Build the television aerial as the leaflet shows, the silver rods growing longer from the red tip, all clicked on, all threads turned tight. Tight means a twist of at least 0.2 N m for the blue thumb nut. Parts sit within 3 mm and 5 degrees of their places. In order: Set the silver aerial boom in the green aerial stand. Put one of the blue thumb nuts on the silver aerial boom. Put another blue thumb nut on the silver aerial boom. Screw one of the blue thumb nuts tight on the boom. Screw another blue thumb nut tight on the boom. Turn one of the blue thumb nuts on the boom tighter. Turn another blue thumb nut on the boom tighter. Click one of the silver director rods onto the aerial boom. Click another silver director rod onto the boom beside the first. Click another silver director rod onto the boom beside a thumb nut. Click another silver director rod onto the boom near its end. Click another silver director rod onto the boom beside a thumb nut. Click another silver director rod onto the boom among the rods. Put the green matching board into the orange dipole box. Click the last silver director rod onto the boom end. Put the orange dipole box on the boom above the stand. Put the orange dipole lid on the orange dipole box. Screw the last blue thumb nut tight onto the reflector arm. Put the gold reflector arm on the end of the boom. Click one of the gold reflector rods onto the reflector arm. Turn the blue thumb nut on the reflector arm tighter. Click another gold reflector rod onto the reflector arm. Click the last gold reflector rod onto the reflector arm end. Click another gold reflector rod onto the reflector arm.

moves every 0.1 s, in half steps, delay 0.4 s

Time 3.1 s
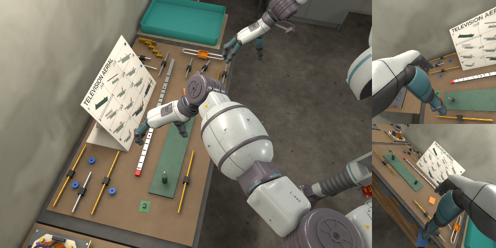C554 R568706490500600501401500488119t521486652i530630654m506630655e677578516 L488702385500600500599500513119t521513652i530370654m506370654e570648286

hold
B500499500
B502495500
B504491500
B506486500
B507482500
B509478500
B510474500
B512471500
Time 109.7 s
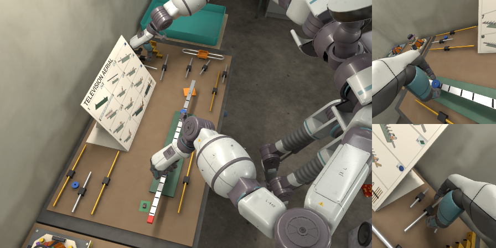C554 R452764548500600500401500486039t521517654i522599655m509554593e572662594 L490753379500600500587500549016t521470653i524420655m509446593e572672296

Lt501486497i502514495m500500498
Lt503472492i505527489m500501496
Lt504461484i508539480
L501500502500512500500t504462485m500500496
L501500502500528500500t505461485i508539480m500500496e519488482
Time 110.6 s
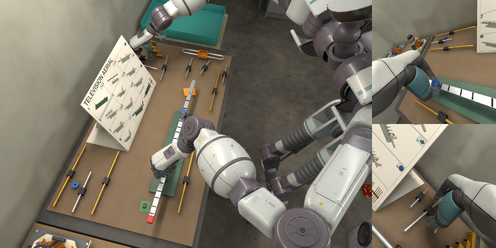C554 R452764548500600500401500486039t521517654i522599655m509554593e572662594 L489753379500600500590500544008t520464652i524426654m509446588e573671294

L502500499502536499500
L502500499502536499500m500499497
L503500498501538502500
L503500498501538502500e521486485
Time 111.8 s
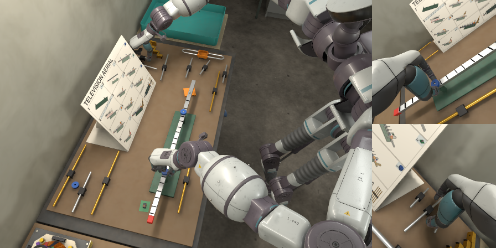C554 R452764548500600500401500486039t521517654i522599655m509554593e572662594 L489753380499600500593500462008t520463652i524425655m509445580e585664285

L503500498502538499500
L503500498500538500500
L506500499499538498500e493504504
L506500499499536498500
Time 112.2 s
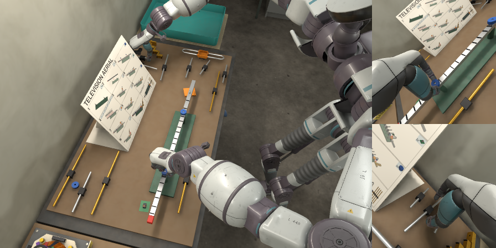C554 R452764548500600500401500486039t521517654i522599655m509554593e572662594 L489753380500600500579500439009t522463652i524425655m509444579e584660286

L504500500501526497500
L505500497
Lt502463485
R502498499
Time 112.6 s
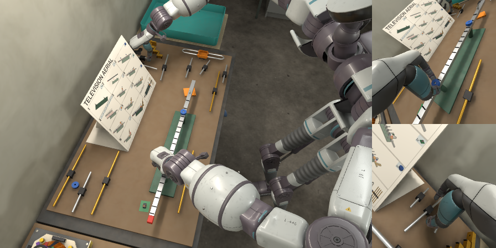C554 R452764548500600500401500486039t521517654i522599655m509554593e572662594 L489753380499600500559500419009t524463652i524425655m509444579e583662287

L505500497500502500500
L505500497500512500500
L505500497499526498500e493508504
L506500499499534498500
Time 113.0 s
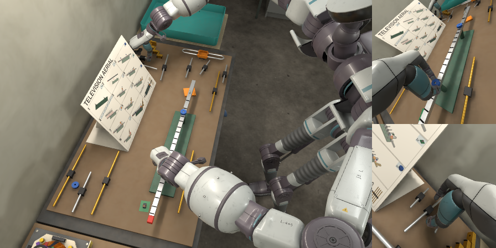C554 R452764548500600500401500486039t521517654i522599655m509554593e572662594 L489753380500600500553500415009t524463652i524425655m509444579e582663287

L506500499499536498500
L506500499499536498500
L506500499499536498500
L509500499499528498500t498464485
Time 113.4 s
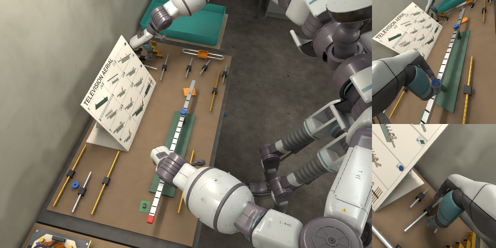C554 R452764548500600500401500486039t521517654i522599655m509554593e572662594 L489753380499600500542501409009t525463652i524424655m509444579e581665288

L503498501500492500500
hold
Lt496464485i509542478
hold
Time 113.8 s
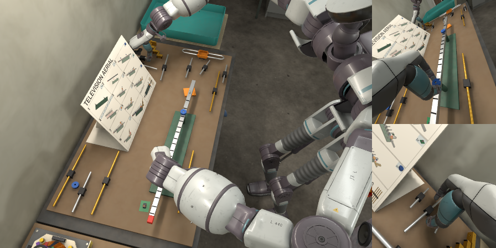C554 R452765548500600500401500486039t521517654i522599655m509554593e572662594 L488753380499600500520501402009t528463652i523424655m509444579e578669290

hold
L507498500499518498500
L510500501498530497500t496464485e480506514
L511500503500536496500e475506520
